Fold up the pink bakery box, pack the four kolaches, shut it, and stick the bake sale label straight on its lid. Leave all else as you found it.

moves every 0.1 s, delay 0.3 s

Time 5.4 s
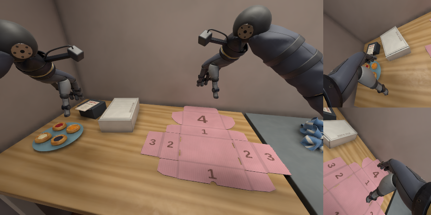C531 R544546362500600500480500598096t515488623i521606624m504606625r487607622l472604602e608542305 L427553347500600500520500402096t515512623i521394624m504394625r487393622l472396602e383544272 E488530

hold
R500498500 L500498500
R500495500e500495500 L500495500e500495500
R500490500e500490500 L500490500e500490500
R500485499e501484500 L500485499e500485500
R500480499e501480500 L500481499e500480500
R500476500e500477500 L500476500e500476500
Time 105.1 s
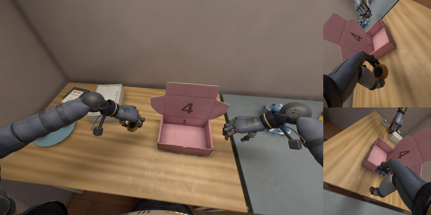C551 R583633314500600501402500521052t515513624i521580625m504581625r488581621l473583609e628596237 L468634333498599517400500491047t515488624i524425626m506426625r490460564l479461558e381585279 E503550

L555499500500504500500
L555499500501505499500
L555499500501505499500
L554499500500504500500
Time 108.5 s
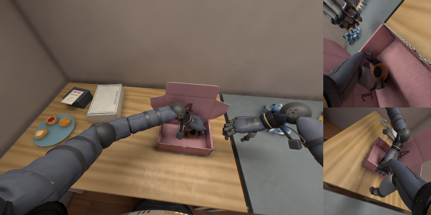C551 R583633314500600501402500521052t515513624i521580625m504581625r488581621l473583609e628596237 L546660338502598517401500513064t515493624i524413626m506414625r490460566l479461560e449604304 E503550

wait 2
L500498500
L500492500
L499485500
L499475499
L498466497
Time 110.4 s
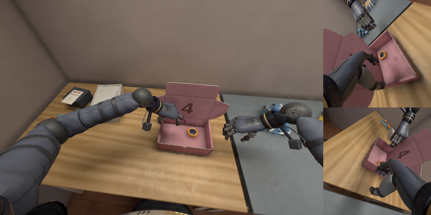C551 R583633314500600501402500521052t515513624i521580625m504581625r488581621l473583609e628596237 L508633336500598518400501499065t515493624i524413626m506414625r490460566l479461560e413595302 E503550

L447500504500494500500
L447500504500493501500
L447501504500493501500
L447501505500494500500
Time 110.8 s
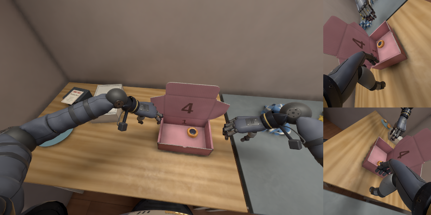C551 R584633314500600501402500521052t515513624i521580625m504581625r488581621l473583609e628596237 L485633337499598517401500490065t515493624i524413626m506414625r490460566l479461560e395591292 E503550

L446501506500494500500
L446501506500494500500
L447501507500494500500
L448501507499494500500
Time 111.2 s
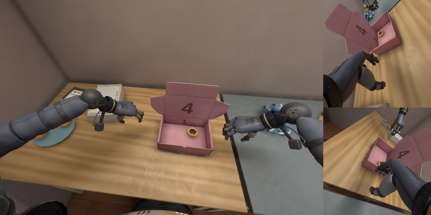C551 R583633314500600501402500521052t515513624i521580625m504581625r488581621l473583609e628596237 L465633339497598517402500481065t515493624i524413626m506414625r490460566l479461560e381584279 E503550

L447502508499494501500
L447502508500493501500
L447502508500493500500
L447501507500494500500
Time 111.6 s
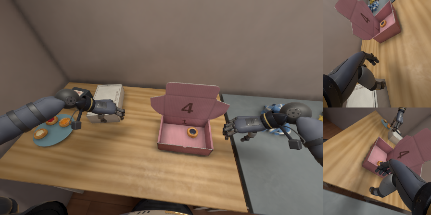C551 R583633314500600501402500521052t515513624i521580625m504581625r488581621l473583609e628596237 L439634343496599516404500471065t515493624i524413626m506414625r490460566l479461560e372576268 E503550

L447501507500494500500
L447501508500494501500
L447502507500494501500
L447501508500494500500e498493497
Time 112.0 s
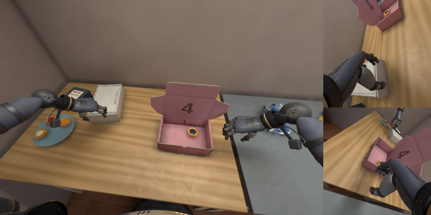C551 R584633314500600501402500521052t515513624i521580625m504581625r488581621l473583609e628596237 L419634346494599516407500463065t515493624i524413626m506414625r490460566l479461560e368570261 E503550

L447502507500493500500
L447501508500493501500
L447501508500494501500
L448503508500494500500
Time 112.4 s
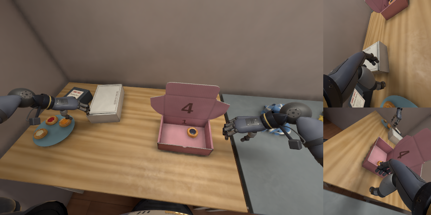C551 R584633314500600501402500521052t515513624i521580625m504581625r488581621l473583609e628596237 L393635350493599515411501454065t515493624i524413626m506414625r490460566l479461560e367567258 E503550

L452509507500493500500
L460516505500493501500
L476522503500495501500
L491524501500496501500
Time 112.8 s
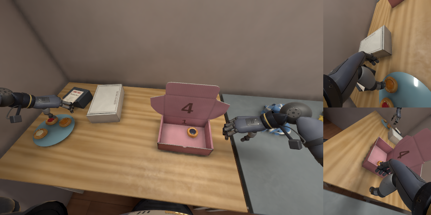C551 R584633314500600501402500521052t515513624i521580625m504581625r488581621l473583609e628596237 L370636353491599515416501445065t515493624i524413626m506414625r490460566l479461560e368569260 E503550

L499519500
L500510500
L500504500500499500500
L500501500
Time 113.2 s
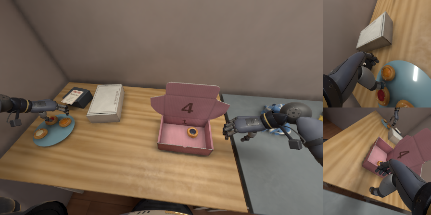C551 R584633314500600501402500521052t515513624i521580625m504581625r488581621l473583609e628596237 L362645354490599514420500439065t515493624i524413626m506414625r490460566l479461560e371575265 E503550

hold
hold
L500504500t500504500i500496500m500496500
L500509500
L500515500500501500500
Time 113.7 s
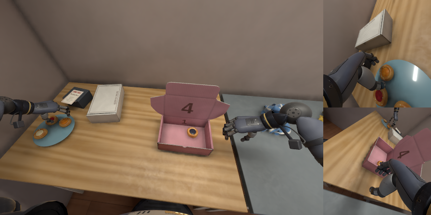C551 R584633314500600501402500521052t515513624i521580625m504581625r488581621l473583609e628596237 L362647354490599514421500439065t515493624i524413626m506414625r490460566l479461560e371576265 E503550

L500518500
L501519500
L500517500
L500512500
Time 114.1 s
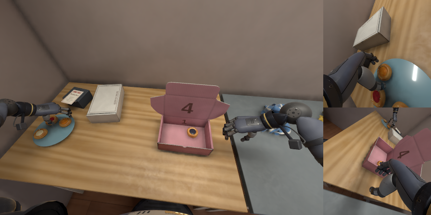C551 R583633314500600501402500521052t515513624i521580625m504581625r488581621l473583609e628596237 L362651354490599514421500439072t515497624i524409626m506410625r490460566l479461560e372578266 E503550

L500506500
hold
hold
L500500499
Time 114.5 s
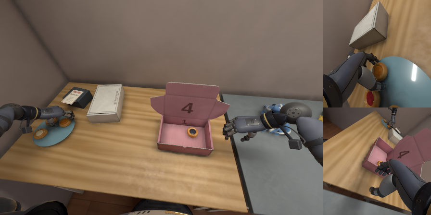C551 R584633314500600501402500521052t515513624i521580625m504581625r488581621l473583609e628596237 L362657354490599514420500439072t515497624i524409626m506410625r490460566l479461560e375582269 E503550

hold
Lt500495500i500503500m500504500
Lt500487500i500511500m500512500
Lt500487500i500511500m500512500
Lt501500500i500499500m500504500
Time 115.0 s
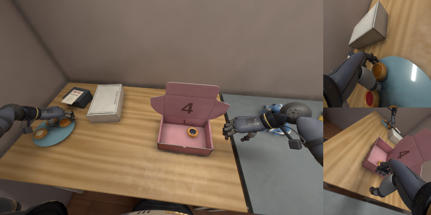C551 R583633314500600501402500521052t515513624i521580625m504581625r488581621l473583609e628596237 L362658354490598514421500439072t515497624i524409626m506410625r490460566l479461560e375582269 E503550

Lt501500500i500502500m500499500r500500499l500500499
Li500502500m500499500
Lt500497500r500500498l500500498
hold
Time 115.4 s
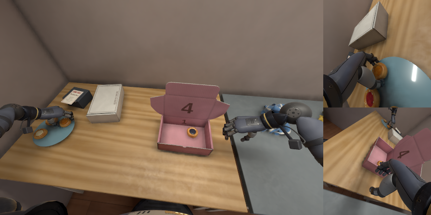C551 R583633314500600501402500521052t515513624i521580625m504581625r488581621l473583609e628596237 L362658354490598514421500439054t515486624i524414626m506420625r490460566l479461560e374582269 E503550

hold
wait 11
L500496500
L500490500e495490497
L500480500
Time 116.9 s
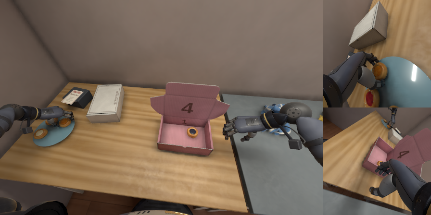C551 R583633314500600501402500521052t515513624i521580625m504581625r488581621l473583609e628596237 L362658354490598514421500439057t515487624i524413626m506418625r491460564l478461558e375582269 E503550

L501470500500501500500
L504460500500504500500
L509455499500506500500
L525465497500507500500
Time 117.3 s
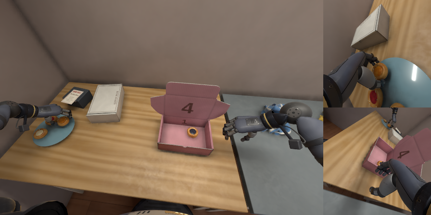C551 R584632314500600501402500521052t515513624i521580625m504581625r488581621l473583609e628596237 L362652354489599514420500439055t515487624i524415626m506418625r491460564l478461558e373579267 E503550

L542480494500508500500
L552491493500508500500
L553496492500507499500
L553499492500507499500
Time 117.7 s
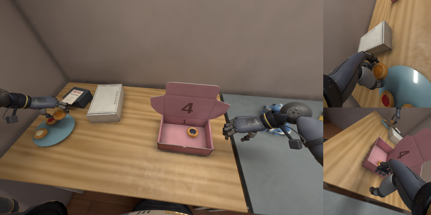C551 R584632314500600501402500521052t515513624i521580625m504581625r488581621l473583609e628596237 L367637353490598514416499445055t515487624i524415626m506418625r491460564l478461558e369571263 E503550

L553499492500507499500
L554499493500508499500e501500503
L554499493500508500500e502501506
L554498493500507500500
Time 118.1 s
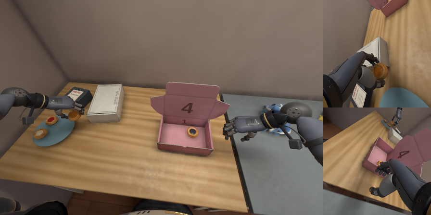C551 R583632314500600501402500521052t515513624i521580625m504581625r488581621l473583609e628596237 L392635350492598516410500456055t515487624i524415626m506418625r491460564l478461558e367568259 E503550

L553498492500507499500
L552498492500507499500
L553498493500507500500
L553499493500507500500
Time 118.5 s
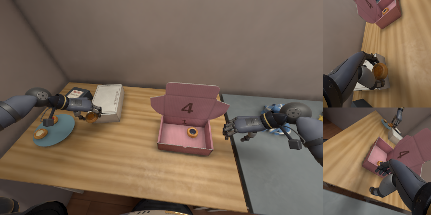C551 R583633314500600501402500521052t515513624i521580625m504581625r488581621l473583609e628596237 L415634346494598516406499466055t515487624i524415626m506418625r491460564l478461558e368569261 E503550

L553499492500508499500
L553498492500508499500
L554498493500507500500e517516525
L554499493500507500500e519514527
